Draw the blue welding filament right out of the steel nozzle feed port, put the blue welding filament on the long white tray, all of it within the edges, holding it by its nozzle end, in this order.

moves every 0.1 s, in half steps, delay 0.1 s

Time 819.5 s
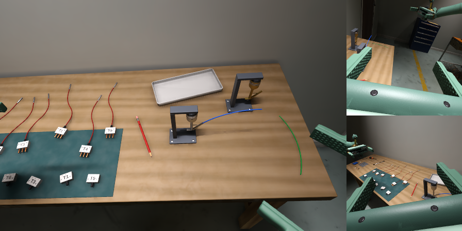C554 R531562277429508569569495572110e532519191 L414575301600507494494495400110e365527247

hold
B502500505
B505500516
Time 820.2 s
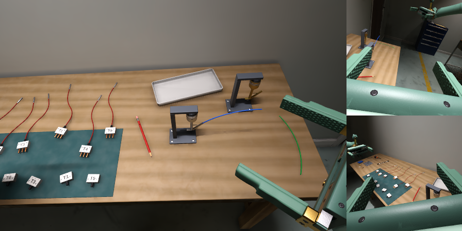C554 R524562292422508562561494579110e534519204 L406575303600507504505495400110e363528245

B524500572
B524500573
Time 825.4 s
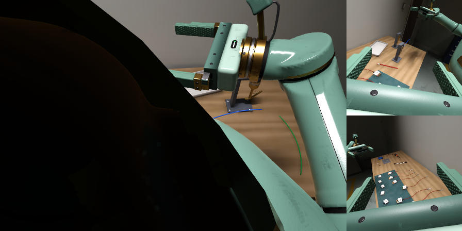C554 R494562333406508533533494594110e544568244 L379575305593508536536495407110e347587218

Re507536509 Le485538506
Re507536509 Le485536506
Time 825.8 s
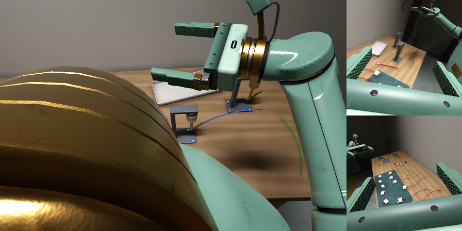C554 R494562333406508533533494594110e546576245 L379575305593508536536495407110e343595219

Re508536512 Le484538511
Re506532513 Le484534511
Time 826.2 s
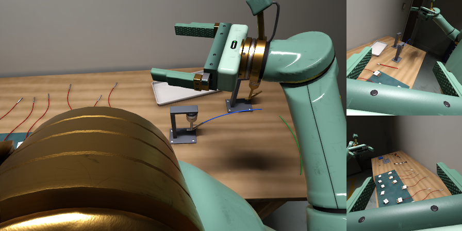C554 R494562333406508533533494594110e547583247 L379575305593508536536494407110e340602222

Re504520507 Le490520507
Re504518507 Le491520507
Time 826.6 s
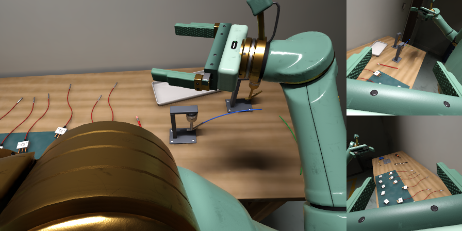C554 R494562333406508533532494594110e548587249 L379575306593508536536495407110e337606224

R499502498e501512504 Le494512502
Re501512504
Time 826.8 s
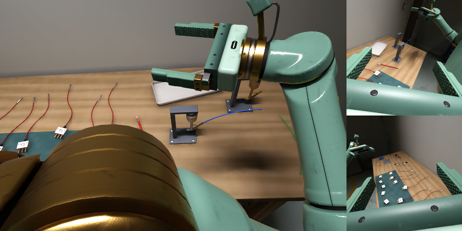C554 R494562333406507533532495595110e548588250 L378575306593508537537495407110e337608224

hold
hold
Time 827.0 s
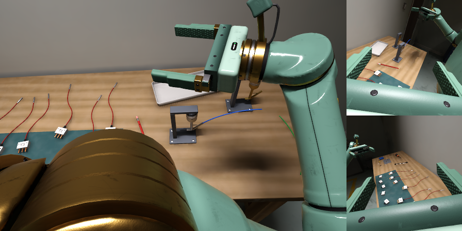C554 R494562333406507533532495594110e548589250 L379575306593508537537495407110e336609225

hold
hold
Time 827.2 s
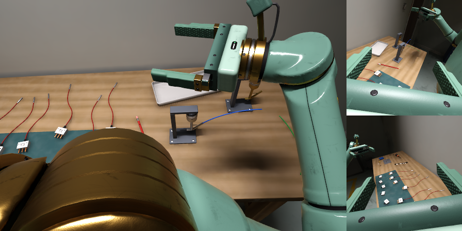C554 R494562333406507533532494595110e549589250 L379575306593508537537495407110e336609225

R500500500
L500500500
hold
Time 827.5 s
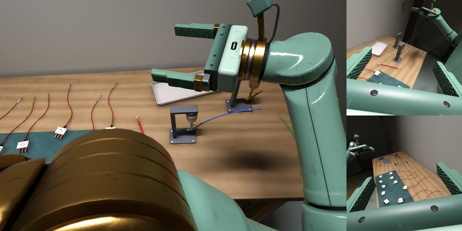C554 R494562333406507533532495595110e549589250 L379575306593508537537495407110e336609225

R500502500499500498494
R506516500504498491500
R513532503507496481493
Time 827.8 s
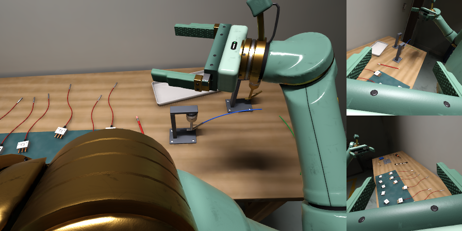C554 R494562333406508533532494595104e549589250 L379575306593508537537495407110e336609225

R521548502511496472500
R524556504511494466491
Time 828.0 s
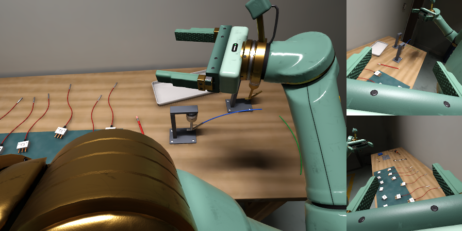C554 R495565333406513531530490595097e550588250 L379575306593508537537495407110e336609225

R526560503513494463500
R526560505515494463493
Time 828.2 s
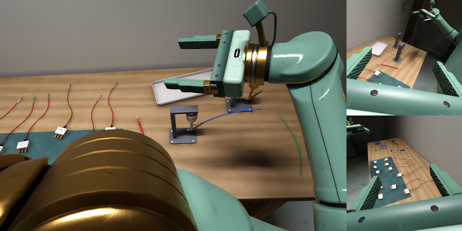C554 R498571333407522530527483595088e552585250 L379575306593508537537495407110e336609225

R528560505515494463500
R528560505512494461492
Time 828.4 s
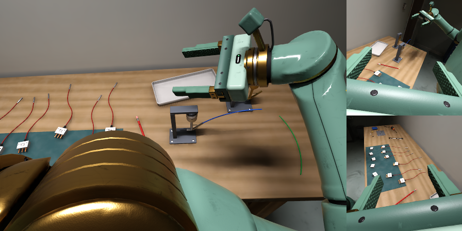C554 R501577334410533530522475594081e554582249 L379575306593508537537495407110e336609225

R528558505512494461500
R528556505513494463492
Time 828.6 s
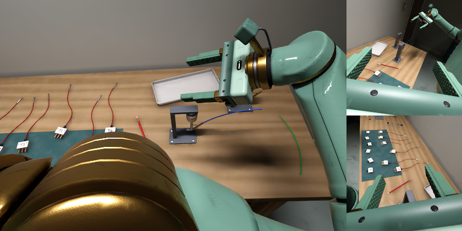C554 R504584334415543529516467593073e556579249 L379575306593508537537495407110e336609225

R529556506515494463500
R529556506514492461492
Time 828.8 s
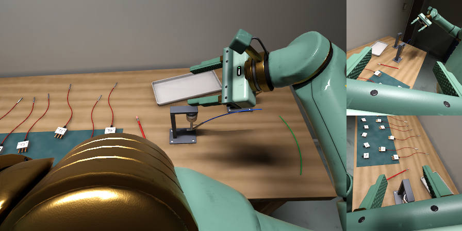C554 R507589335420553530509462592065e557576249 L379575306593508537537495407110e336609225

R528554505512492461500
R529556506513494463492
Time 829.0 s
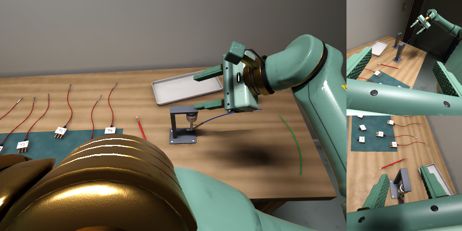C554 R510595335428562530500456590057e558574248 L379575306593508537537495407110e336609225

R529556506515494463500
R531554506515494463492
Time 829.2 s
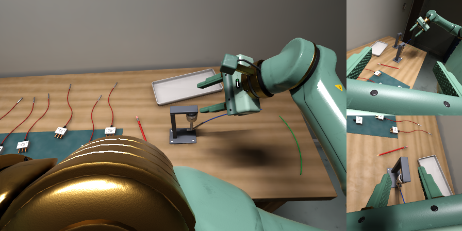C554 R513601336435570532492453588049e559572248 L379575306593508537537495407110e336609225

R531554506513494463500
R531556508513494463492
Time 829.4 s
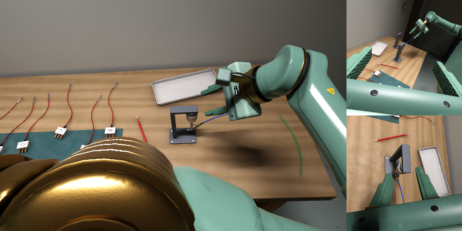C554 R516607337445576534483450585041e560571247 L379575306593508537537495407110e336609225

R532560510515494463500
R528560511513496465500
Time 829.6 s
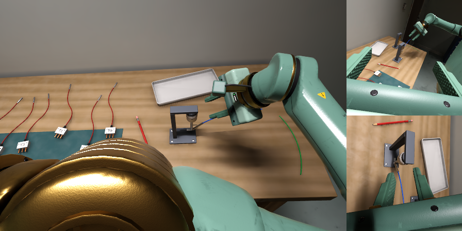C554 R519613338454581536474449582033e560570247 L379575306593508537537495407110e336609225

R518556512509498475500
R506546513506498484500
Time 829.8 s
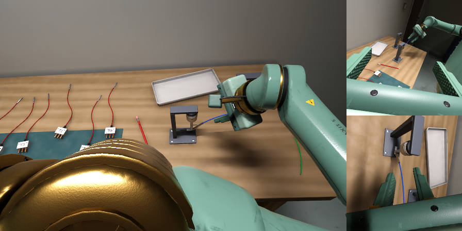C554 R522620339464584539466449579033e560569247 L379575306593508537537495407110e336609225

R501528510504498491500
R501510504501500496497
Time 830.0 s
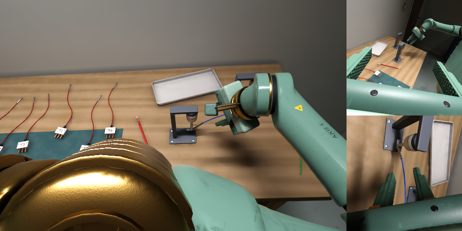C554 R523625340468586541462449577033e560570249 L379575306593508537537495407110e336609225

hold
hold
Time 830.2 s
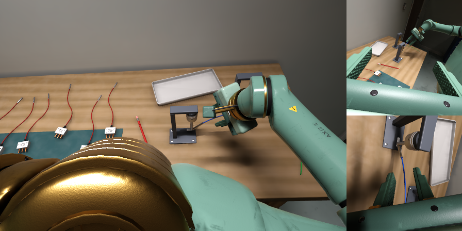C554 R523626341470586541461450577033e560570249 L379575306593508537537495407110e336609225

hold
hold
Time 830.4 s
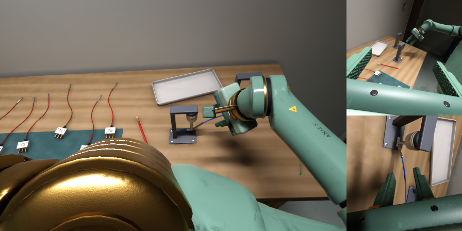C554 R523626341470586541461450577033e560570249 L379575306593508537537495407110e336609225

hold
hold
R493518506505504495500
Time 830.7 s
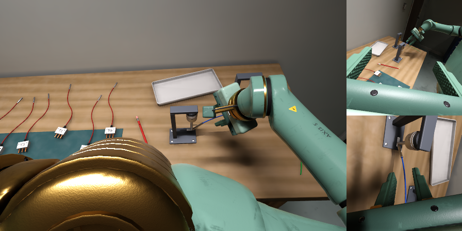C554 R523626341470586541461450577030e560570249 L379575306593508537537495407110e336609225

R489538513509506487500
R485548519508508485500
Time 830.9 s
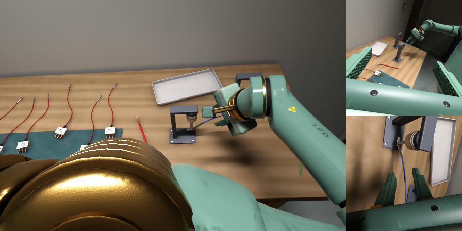C554 R523628341472586542461449577030e560571250 L379575306593508537537495407110e336609225

R485550521506506486496e487534520
R489546522506504490500e487534520
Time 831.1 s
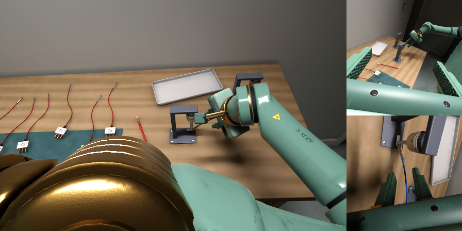C554 R521633343477586546460449576030e559573252 L379575306593508537537495407110e336609225

R493536519
R495526512
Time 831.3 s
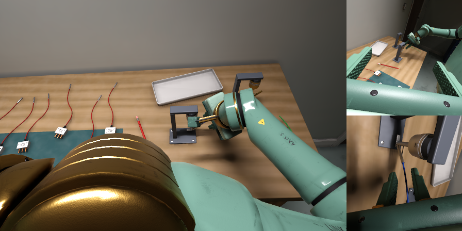C554 R520638345482586548459449576026e558577254 L379575306593508537537495407110e336609225

R496514507
hold
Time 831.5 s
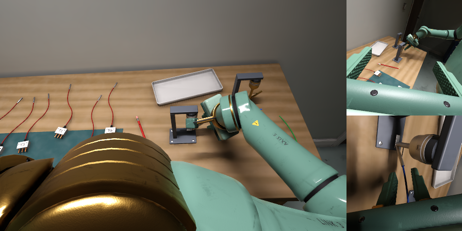C554 R519641347482586548459449576026e557578256 L379575306593508537537495407110e335609225

hold
hold
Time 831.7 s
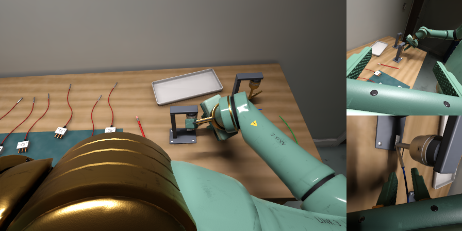C554 R519642347482586548459449576026e557579256 L379575306593508537537495407110e335609225

R500500500500500500474
hold
hold
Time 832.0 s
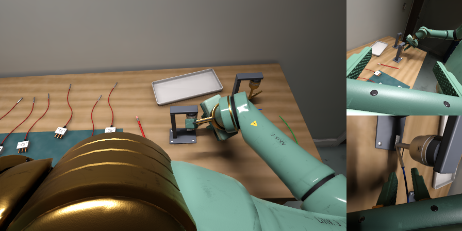C554 R519642347482586548459449576021e557579256 L379575306593508537537495407110e335609225

hold
hold
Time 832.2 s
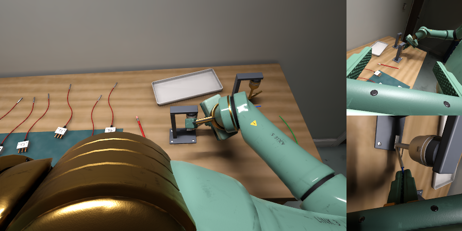C554 R519641347482586548459449576002e557579256 L379575306593508537537495407110e335609225

hold
R512488499
R525476499
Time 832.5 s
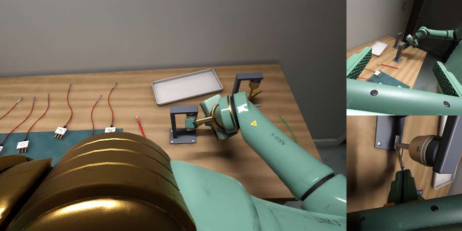C554 R519642347482586548459449576002e557579256 L379575306593508537537495407110e335609225

R531466500
R532466502
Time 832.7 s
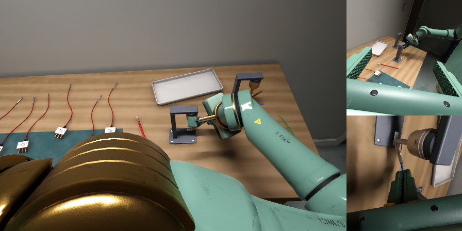C554 R522639347482586548459449576002e558577255 L379575306593508536537495407110e335609225

R532464502
R532464503
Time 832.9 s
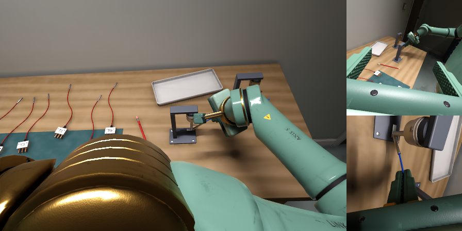C554 R525636347482586548459449576002e559574255 L379575306593508536537495407110e335609225

R528458513499502502500
R520454526496502507500
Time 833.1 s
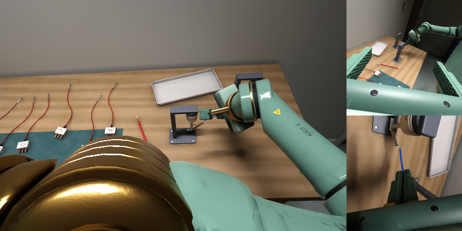C554 R528632348482586548459449576002e560572254 L379575306593508537537495407110e335609225

R489460549492502515500
R457470570489504520500
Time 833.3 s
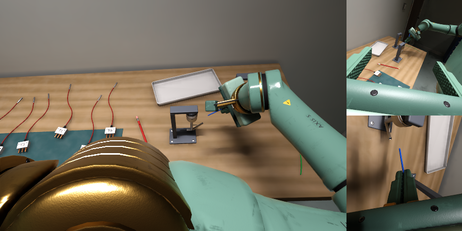C554 R531627350480586547461449577002e561570256 L379575305593508537537495407110e335609225

R439478579487504520500
R433484579488504522500
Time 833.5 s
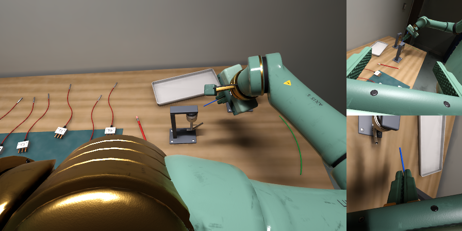C554 R526624357475586544465450579002e562567265 L379575305593508537537495407110e335609225

R441488571489504520500e484482592
R451488562492504517500e471524568
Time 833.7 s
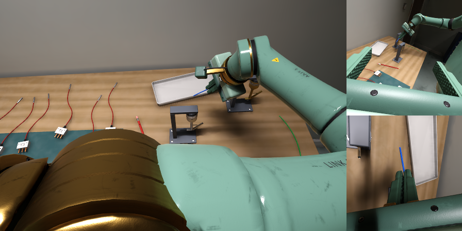C554 R519623365469586539470452582002e562563277 L379575306593508537537495407110e335609225

R450492558492504517500e459556555
R441502564491504519500e445568563
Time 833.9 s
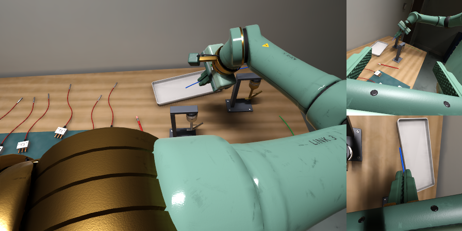C554 R514622372464586537474453584002e559564284 L379575306593508537537495407110e336609225

R434514575491504519500e432564575
R434530575491502519500e423556575
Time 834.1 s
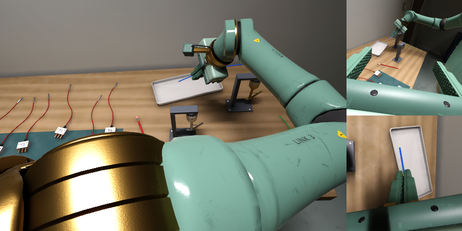C554 R509622378459584535479454586002e554571291 L379575305593508537537495407110e336609225

R440544569492502517500e419548568
R449558556493504512500
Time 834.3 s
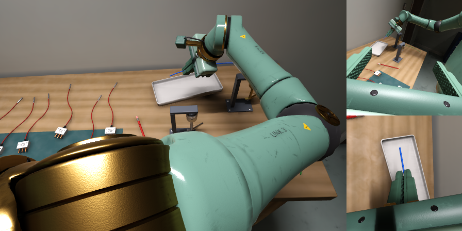C554 R502625386453583531483457588002e546577299 L379575306593508537537495407110e335609225

R459568547496504509500
R468564536498502507500
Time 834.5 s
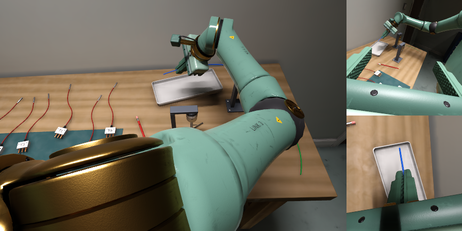C554 R496630392449581529486458590002e538581305 L379575306593508537537495407110e336609225

R480552524499502502500
R489532513498502501500
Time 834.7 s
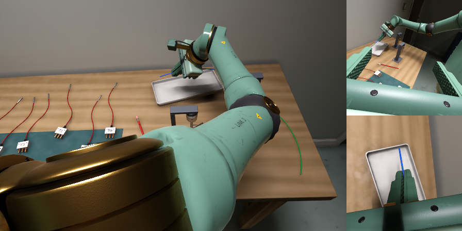C554 R493637397447580529487459590002e531584310 L379575306593508537537495407110e336609225

R497514503
hold
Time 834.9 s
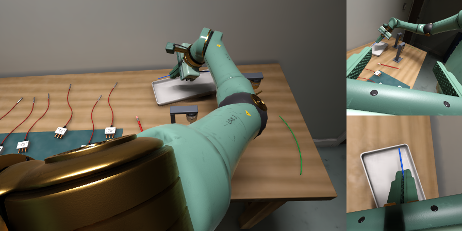C554 R491641398447580528488460591002e527585312 L379575306593508537537495407110e336609225

hold
R501520496
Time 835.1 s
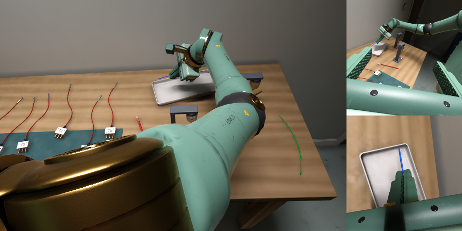C554 R491641398447580528488460591002e527585312 L379575306593508537537495407110e336609225

R502542493
R500552492
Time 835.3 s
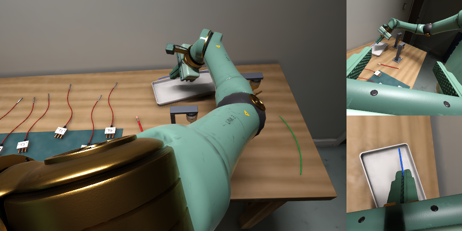C554 R491643398447580528488460591002e527585312 L379575306593508537537495407110e336609225

R503548495502500499500
R501542496
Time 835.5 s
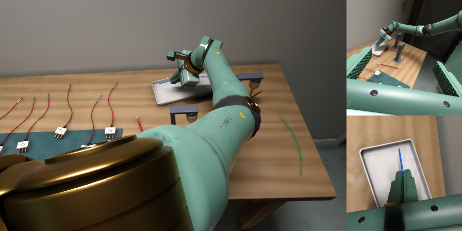C554 R491648397447580528488460591002e525587312 L379575306593508537537495407110e336609225

R501532498
R500522500
